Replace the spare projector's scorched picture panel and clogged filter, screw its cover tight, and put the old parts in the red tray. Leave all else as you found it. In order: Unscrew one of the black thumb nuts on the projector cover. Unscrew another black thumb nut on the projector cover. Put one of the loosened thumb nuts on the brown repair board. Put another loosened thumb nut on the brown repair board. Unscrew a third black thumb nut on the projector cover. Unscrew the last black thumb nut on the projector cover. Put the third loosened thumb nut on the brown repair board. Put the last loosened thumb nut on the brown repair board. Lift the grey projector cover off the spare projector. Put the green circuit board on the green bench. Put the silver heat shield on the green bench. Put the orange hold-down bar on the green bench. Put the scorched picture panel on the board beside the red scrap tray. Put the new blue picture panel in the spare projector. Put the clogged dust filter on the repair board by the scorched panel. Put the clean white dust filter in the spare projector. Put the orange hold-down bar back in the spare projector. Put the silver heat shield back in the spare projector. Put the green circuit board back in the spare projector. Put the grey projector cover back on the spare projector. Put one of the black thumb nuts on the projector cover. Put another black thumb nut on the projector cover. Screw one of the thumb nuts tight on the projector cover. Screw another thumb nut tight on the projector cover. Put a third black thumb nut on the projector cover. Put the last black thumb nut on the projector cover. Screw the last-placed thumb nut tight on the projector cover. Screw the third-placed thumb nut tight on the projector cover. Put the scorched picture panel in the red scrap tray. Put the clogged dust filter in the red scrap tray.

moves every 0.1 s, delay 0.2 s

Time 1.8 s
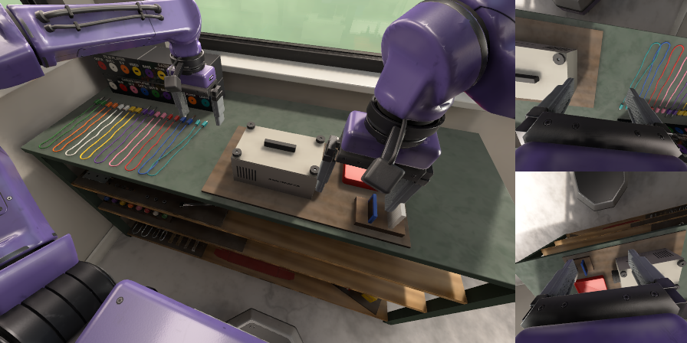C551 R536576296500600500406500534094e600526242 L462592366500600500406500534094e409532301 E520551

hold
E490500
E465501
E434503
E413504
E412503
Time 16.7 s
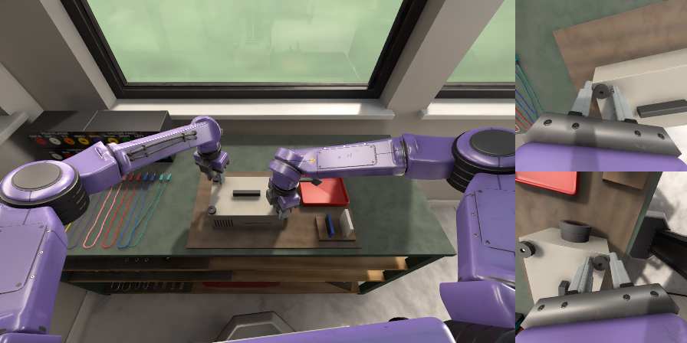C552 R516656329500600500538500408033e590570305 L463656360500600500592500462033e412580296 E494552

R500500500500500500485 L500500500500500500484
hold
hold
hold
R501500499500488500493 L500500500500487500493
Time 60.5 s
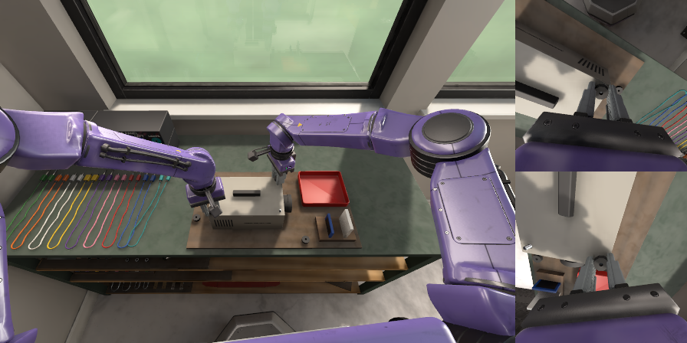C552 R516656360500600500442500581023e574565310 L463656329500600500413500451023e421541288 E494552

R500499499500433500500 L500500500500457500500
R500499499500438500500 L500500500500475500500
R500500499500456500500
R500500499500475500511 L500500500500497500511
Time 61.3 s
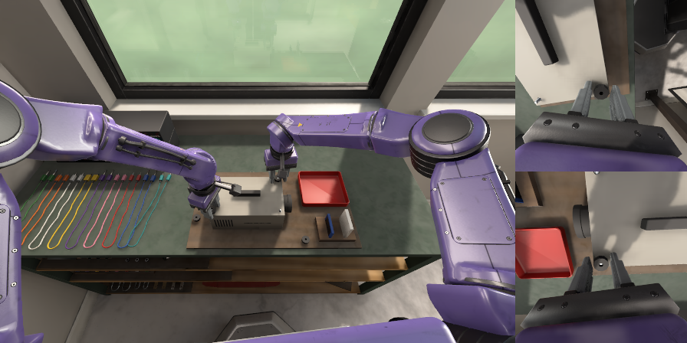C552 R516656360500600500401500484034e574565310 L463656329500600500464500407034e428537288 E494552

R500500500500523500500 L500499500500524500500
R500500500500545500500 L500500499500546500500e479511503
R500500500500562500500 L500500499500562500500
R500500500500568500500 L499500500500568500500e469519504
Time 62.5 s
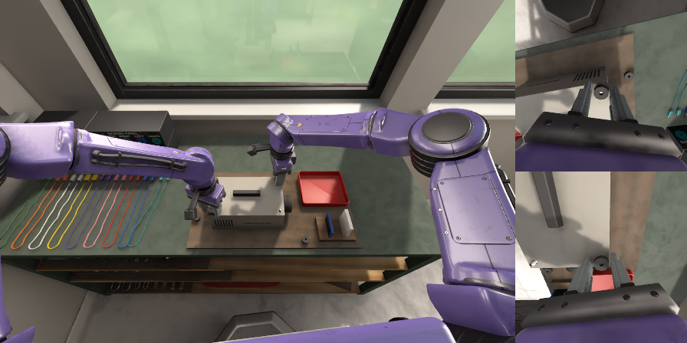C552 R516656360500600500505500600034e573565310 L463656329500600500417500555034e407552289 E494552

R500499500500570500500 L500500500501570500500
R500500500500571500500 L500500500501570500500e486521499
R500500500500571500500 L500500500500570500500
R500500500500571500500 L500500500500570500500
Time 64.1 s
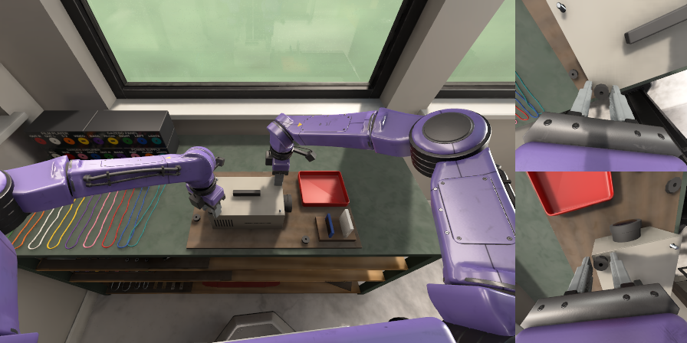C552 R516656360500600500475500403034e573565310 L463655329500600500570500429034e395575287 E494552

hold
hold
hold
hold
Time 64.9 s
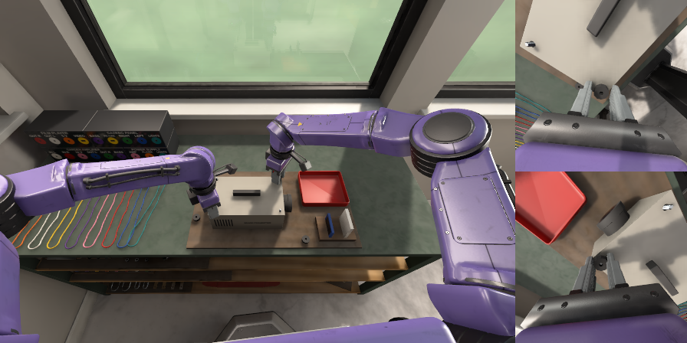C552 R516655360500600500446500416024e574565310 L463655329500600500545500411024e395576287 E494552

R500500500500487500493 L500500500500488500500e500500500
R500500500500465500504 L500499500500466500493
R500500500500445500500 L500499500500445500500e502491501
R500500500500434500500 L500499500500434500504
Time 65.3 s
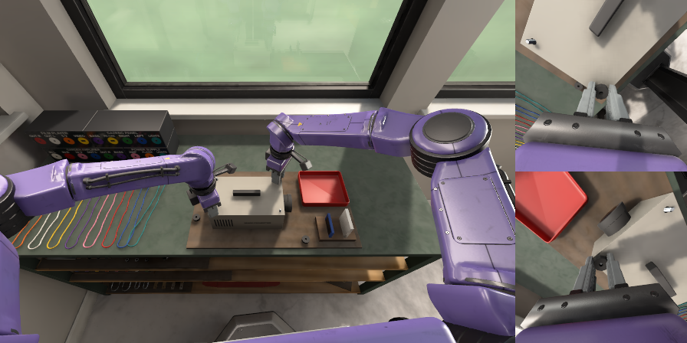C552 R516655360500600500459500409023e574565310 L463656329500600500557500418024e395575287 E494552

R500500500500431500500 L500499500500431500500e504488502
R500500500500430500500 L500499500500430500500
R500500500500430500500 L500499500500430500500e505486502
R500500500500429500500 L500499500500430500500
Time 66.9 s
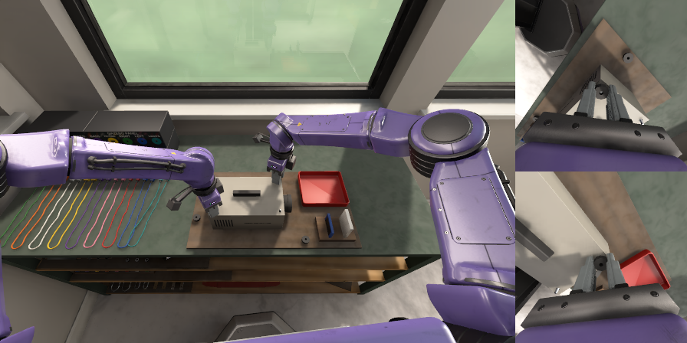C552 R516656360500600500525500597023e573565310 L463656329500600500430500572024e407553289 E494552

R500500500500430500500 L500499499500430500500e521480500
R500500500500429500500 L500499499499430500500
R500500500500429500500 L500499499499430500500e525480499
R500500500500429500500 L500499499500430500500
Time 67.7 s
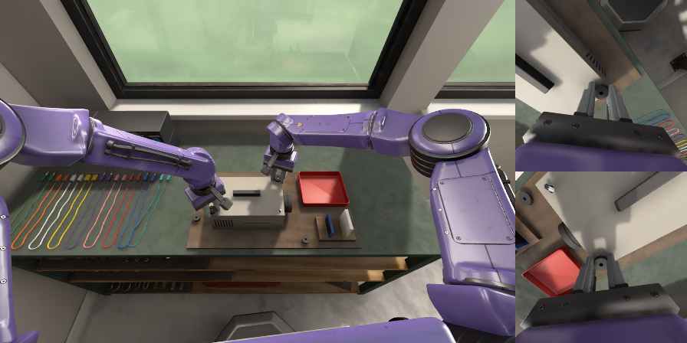C552 R516656360500600500401500515023e573565310 L463656329500600500435500424024e423539288 E494552

R500500500500483500511 L501499499500483500511
hold
hold
hold
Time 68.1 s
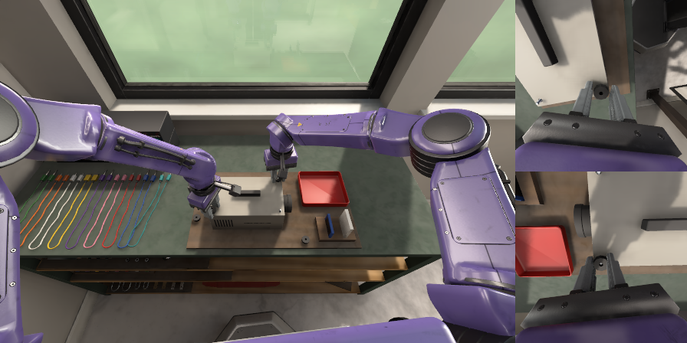C552 R516656360500600500402500482034e573565310 L463656329500600500462500407035e428537288 E494552

R500500500500513500500 L499500500500513500500e492506502
R500500500500535500500 L500500500500535500500
R500500500500555500500 L500500500500555500500e473516504
R500499500500566500500 L500500500500566500500
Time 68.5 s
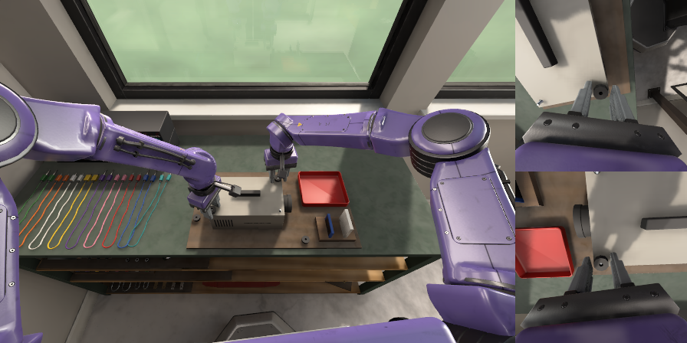C552 R516656360500600500400500497034e573565310 L463655329500600500449500414035e425538288 E494552

R500500500500569500500 L499500501500569500500e470521504
R500500500500570500500 L499500500500570500500
R500500500500570500500e499498500 L500500500500570500500e473523502
R500500499500571501500 L500500500500570500500
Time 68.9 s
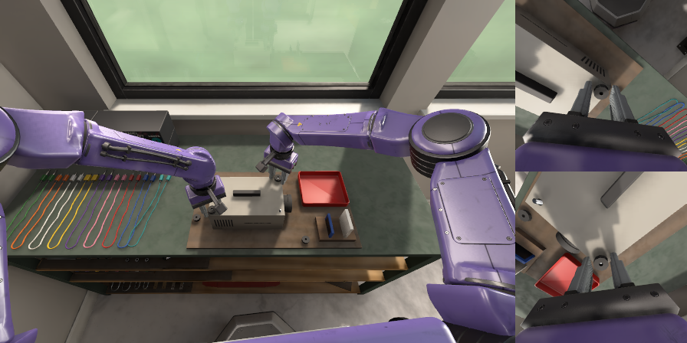C552 R516656360500600500428500569034e573565310 L463655329500600500403500476035e416544289 E494552

R500500499500571500500 L500501500500570500500e478523501
R500500500500570500500 L500500500500570500500
R500500500500570500500 L500500500500570500500e481522500
R500500500500570500500 L500500500501570500500
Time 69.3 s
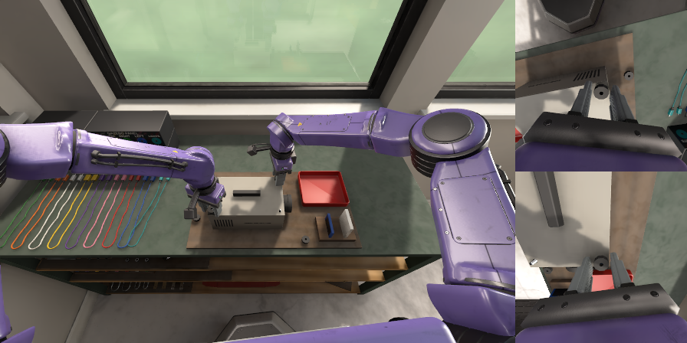C552 R516656360500600500503500600034e573565310 L463656329500600499417500556035e408552289 E494552

R500500500500571500500 L500500500501570500500e484521499
R500500500500570500500 L500500500500570500500
R500500500500570500500 L500500500500570500500e489519499
R500500500500570500500 L500500500500570500500
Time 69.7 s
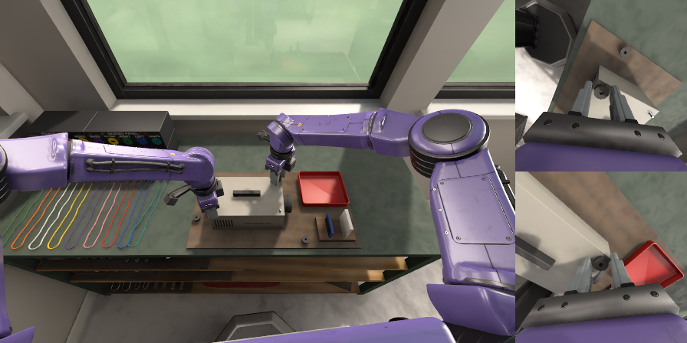C552 R516656360500600500577500564034e573565310 L463656329500600500487500599035e402559289 E494552

R500500500500571500500 L500500500500570500500e489520498
R500499500500571500500 L500500500500570500500
R500499499500570500500 L500500500500570500500
R500500499500570500500e498497500 L500500500500570500500e492517498
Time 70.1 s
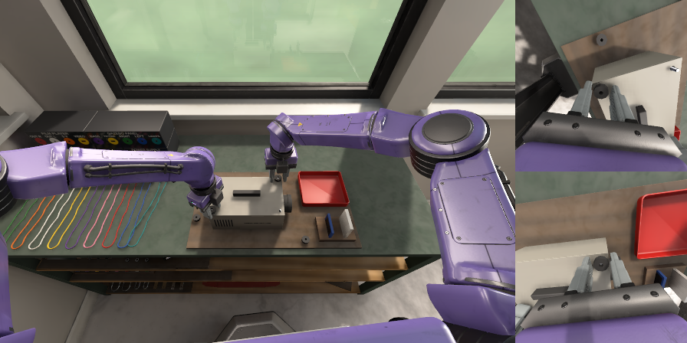C552 R516656360500600500599500486034e574565310 L463656329500600500565500576035e399565289 E494552

R500500499500570500500 L500500500500570500500
R500500500500571500500 L500500500500570500500
R500500500500570500500 L500500500500571500500e493516497
R500500500499570500500 L500500499500571500500
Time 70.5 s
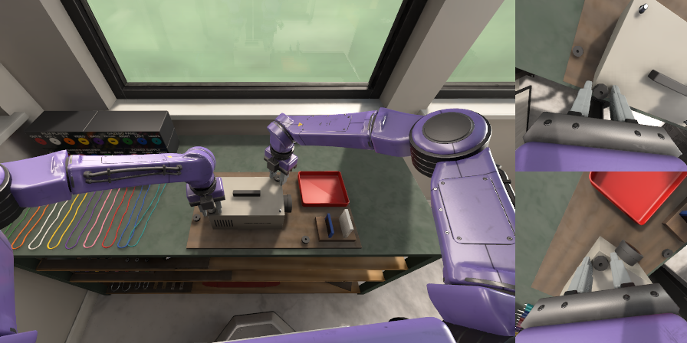C552 R516656360500600500556500417034e573565310 L463656329500600500600500503035e397570288 E494552

R500500500499570500500 L500500500500570500500
R500500500500571500500 L500500500500570500500e496514498
R500500500500558500500 L500500500500558499500
R500500500500536500500 L500500499500536500500
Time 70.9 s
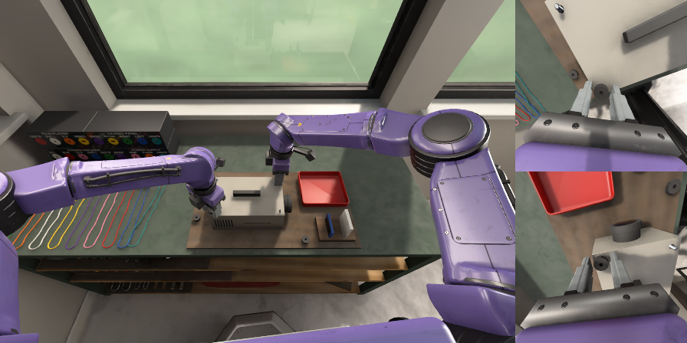C552 R516656360500600500476500403034e573565310 L463656329500600500569500428035e395575287 E494552

R500499500 L500500500500515500500
hold
hold
hold
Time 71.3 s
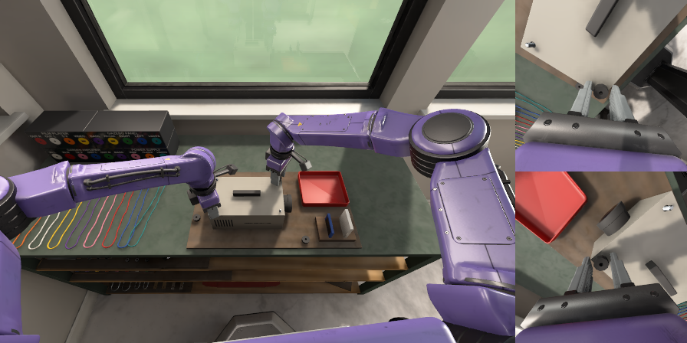C552 R516656360500600500447500415034e573565310 L463656329500600500543500410035e395577287 E494552

R500500500500500500483 L500500500500500500483
hold
hold
hold
R500500500500487500500 L500499500500487500500
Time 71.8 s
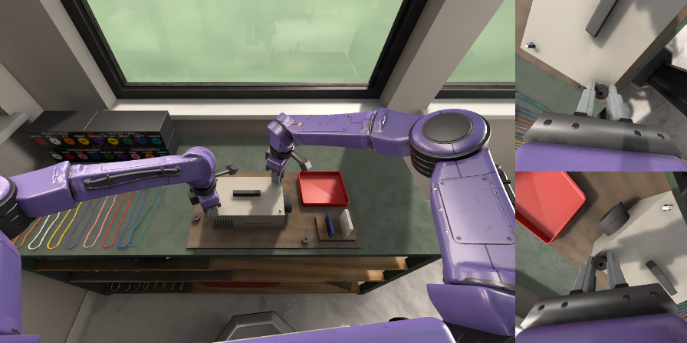C552 R516655360500600500447500415024e573565310 L463656329500600500543500410024e395577287 E494552

R500500500500465500493 L500499500500465500493e500496500
R500500500500445500504 L500499500500445500504
R500500500500434500500 L500499500500434500500
R500500500500431500500 L500499500500431500500e504485502
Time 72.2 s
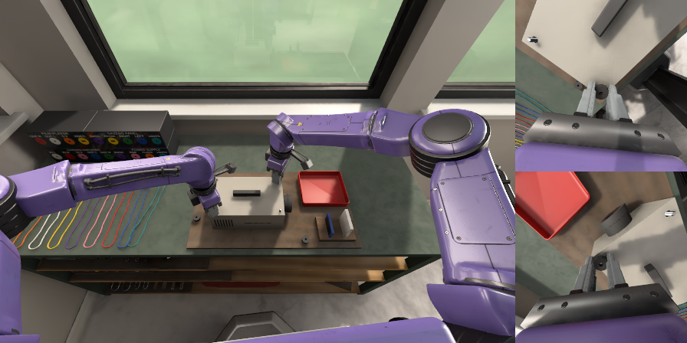C552 R516656360500600500468500405023e573565310 L463656329500600500563500422023e395576287 E494552

R500500500500430500500 L500499500500430500500
R500500500500430500500 L500499500500430500500e505487502
R500500500500429500500 L500499500500430500500
R500500500500429500500 L500499500500430500500e505485501
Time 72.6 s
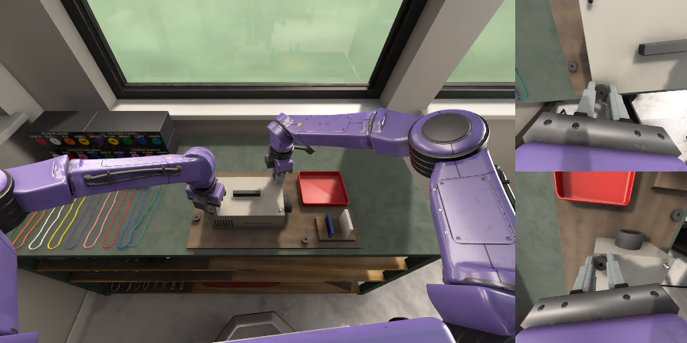C552 R516656360500600500547500412023e573565310 L463656329500600500600500493024e397570288 E494552

R500500500500430500500 L500499500500430500500
R500500500500430500500 L500499500500430500500e508484502
R500500500500430500500 L500499500500430500500
R500500500500429500500 L500499500500430500500e510483502
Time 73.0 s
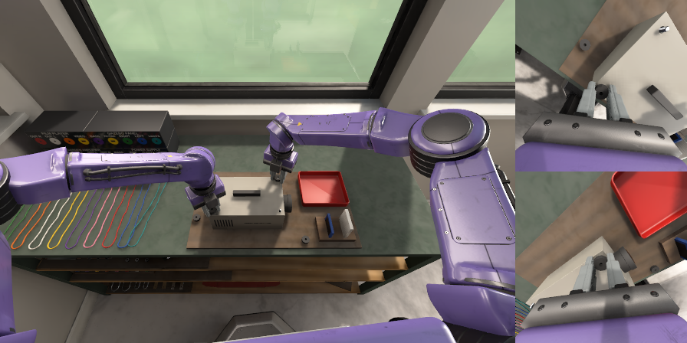C552 R516655360500600500597500476023e573565310 L463655329500600500573500569024e399565289 E494552

R500500500500429500500 L500499500500430500500
R500500500500430500500 L500499500500430500500e511483501
R500500500500430500500 L500499500500430500500
R500500500500430500500 L500499500500430500500e513482501
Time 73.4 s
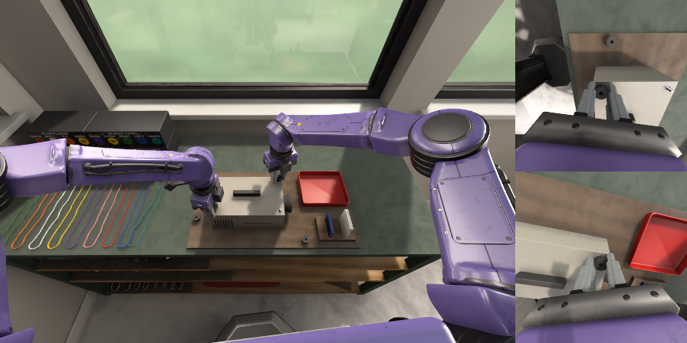C552 R516655360500600500583500556023e573565310 L463656329500600500498500600024e402558289 E494552

R500500500500429500500 L500499500500430500500
R500500500500430500500 L500499500500430500500e517481501
R500500500500430500500 L500499500499430500500
R500500500500430500500 L500499500499430500500e520479499
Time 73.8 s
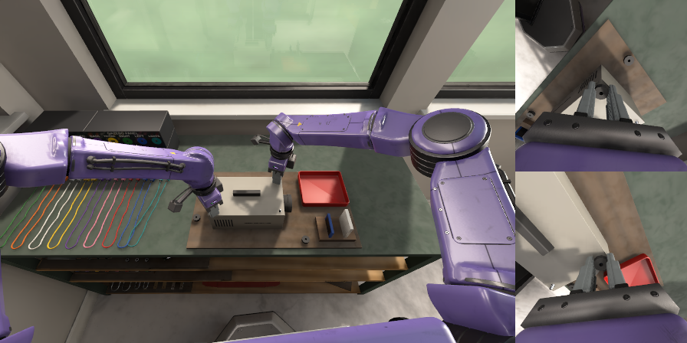C552 R516655360500600500514500599023e573565310 L463656329500600500425500566024e407552289 E494552

R500500500500429500500 L500499500500430500500e522480499
R500500500500429500500 L500499500500430500500
R500500500500430500500 L500499500500430500500e526480498
R500500500500431500500 L500499500500430500500
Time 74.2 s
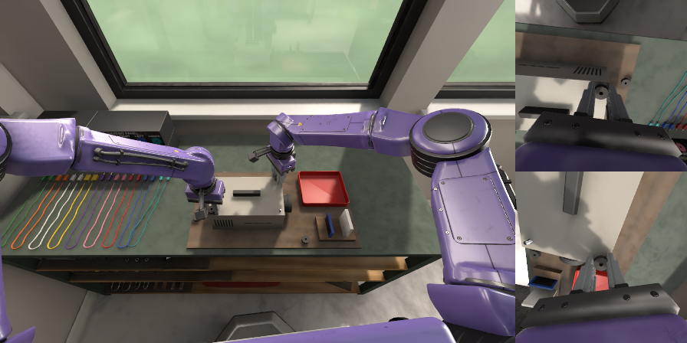C552 R516655360500600500436500577023e574565310 L463655329500600500401500488024e415545289 E494552

R500500500500432500500 L500499500500432500500e528482497
R500500500500444500500 L500499500500444500500
R500500500500464500500 L500499500500465500500
R500500500500483500511 L500499500500483500511
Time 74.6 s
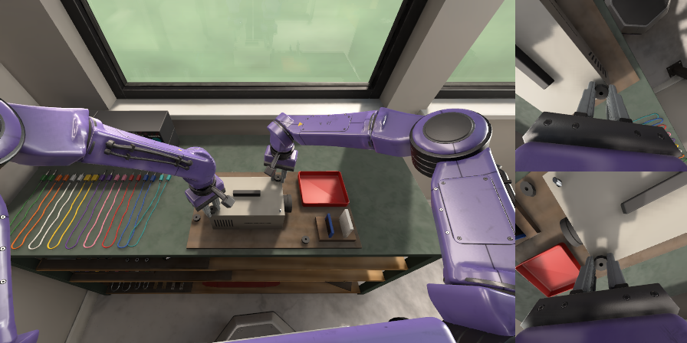C552 R516655360500600500400500506023e574565310 L463656329500600500441500419024e424538288 E494552

hold
hold
hold
R500500500500512500500 L500500499500513500500
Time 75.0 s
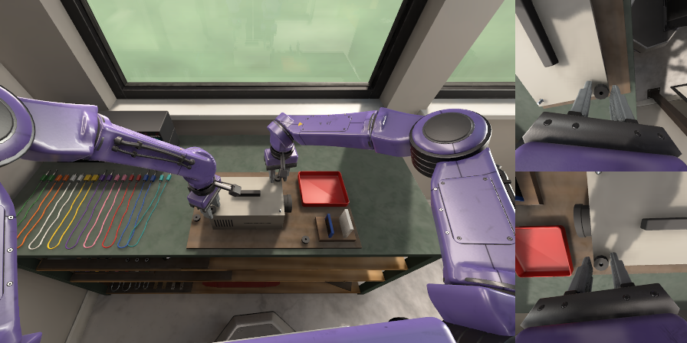C552 R516655360500600500401500483034e574565310 L463655329500600500461500408035e426537288 E494552

R500500500500534500500 L500500499500535500500e483510503
R500500500500555500500 L500500499500555500500
R500500500500566500500 L500500500500566500500e470520504
R500500499500570500500 L499501501500569500500
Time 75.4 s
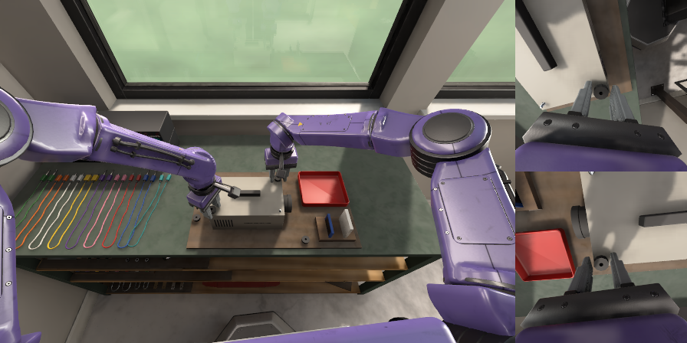C552 R516656360500600500400500506034e573565310 L463655329500600500441500419035e422539288 E494552

R500500499500570500500 L500500501500570500500e472522502
R500499500500570500500 L500500500500570500500
R500499500500570500500e498498500 L500500500500570500500e477522501
R500499500500571500500 L500500500500570500500
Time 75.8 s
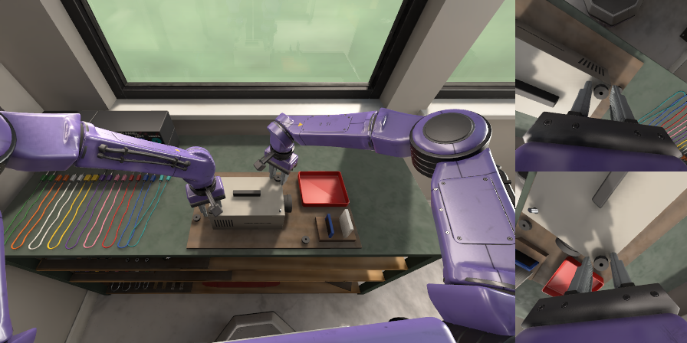C552 R516655360500600500436500577034e574565310 L463655329500600500401500488035e412547289 E494552

R500500500500571500500 L500500500500570500500e480523500
R500500500500570500500 L500500500500570500500
R500500500500570500500 L500500500500570500500e483521499
R500500500500570500500 L500500500501570500500
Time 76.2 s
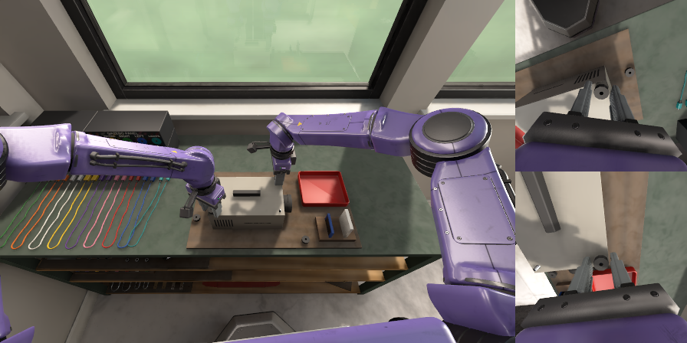C552 R516655360500600500515500599034e573565310 L463655329500600499425500566035e406554289 E494552

R500500500500570500500 L500500500501570500500e487520499
R500500499500570500500 L500500500500570500500
R500500499500571500500 L500500500500570500500e488520498
R500500500500571500500 L499500500500570500500
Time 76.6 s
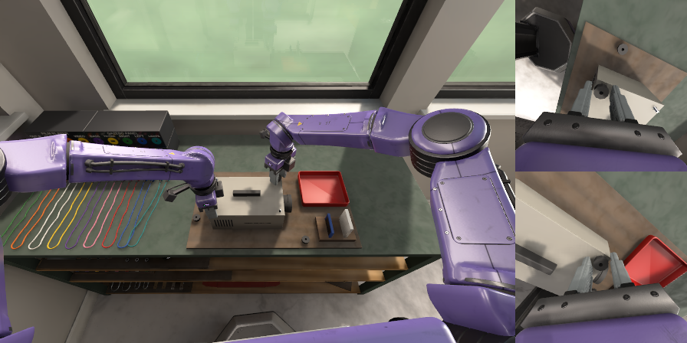C552 R516655360500600500583500556034e573565310 L463655329500600500499500600035e401561289 E494552

R500500500500570500500 L500500500500570500500e489518497
R500500500500570500500e498497500 L500500500500570500500
R500500500500570500500 L500500500500570500500
R500500500500571500500 L500500500500570500500e492515497
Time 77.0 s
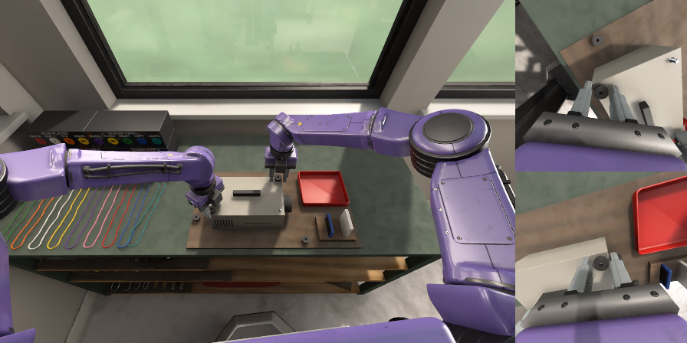C552 R516655360500600500597500476034e573565310 L463655329500600500573500568035e398567288 E494552

R500500500500571500500 L500500500500571500500
R500500500500570500500 L500500500500571500500e495516498
R500500499500570500500 L500500500500570500500
R500499499500570500500 L500500499500570500500e494516497
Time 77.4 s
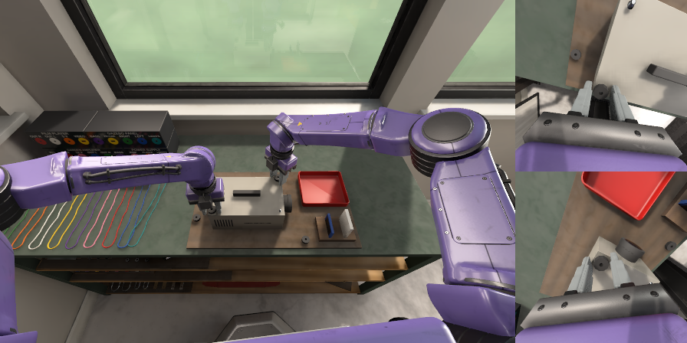C552 R516655360500600500546500411034e573565310 L463655329500600500600500491035e396572288 E494552

R500499500500570500500 L500500499500570499500
R500500500500558500500 L500500500500558500500
R500500500500536500500 L500500500500536500500
R500500500 L500500500
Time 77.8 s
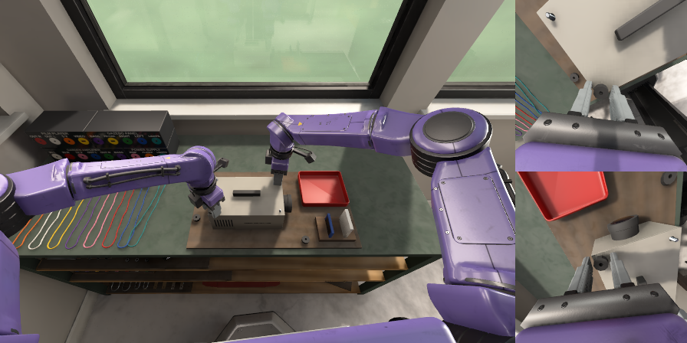C552 R516655360500600500466500406034e573565310 L463655329500600500560500420035e394577287 E494552

hold
hold
hold
R500500500500500500483 L500500500500499500483
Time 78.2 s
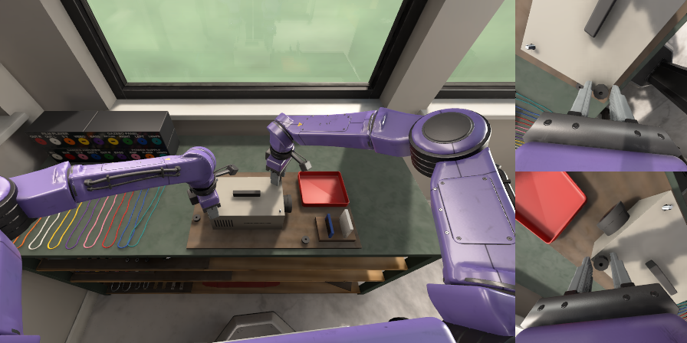C552 R516656360500600500447500415034e573565310 L463656329500600500542500409035e394577287 E494552

hold
hold
hold
R500500500500487500492 L500500500500488500492
R500500500500465500500 L500500500500466500500e500496500
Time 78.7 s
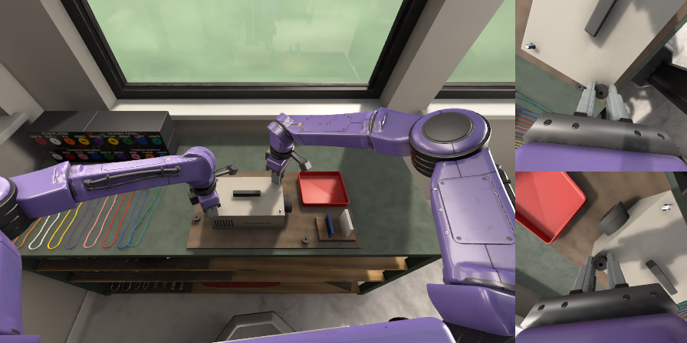C552 R516656360500600500446500416024e573565310 L463656329500600500542500409024e394577287 E494552

R500500500500445500500 L500500500500445500500
R500500500500434500500 L500500500500434500500e502490501
R500500500500431500500 L500500500500431500500
R500500500500430500500 L500500500500430500500
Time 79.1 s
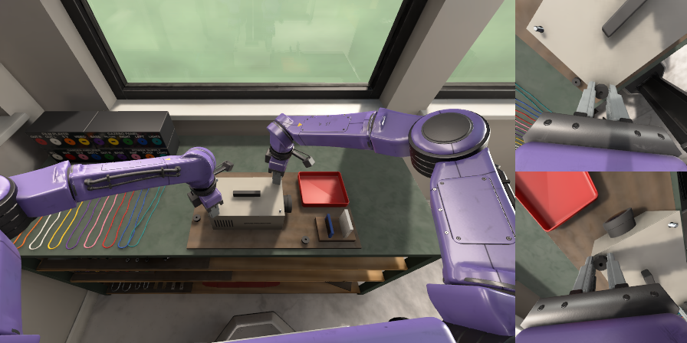C552 R516656360500600500486500401024e573565311 L463656329500600500576500435024e395575287 E494552

R500500500500430499500 L500500500500430500500e505485502
R500500500500429499500 L500500500500429500500
R500500500500429500500 L500500500500429500500e506487502
R500500500500429500500 L500500500500430500500
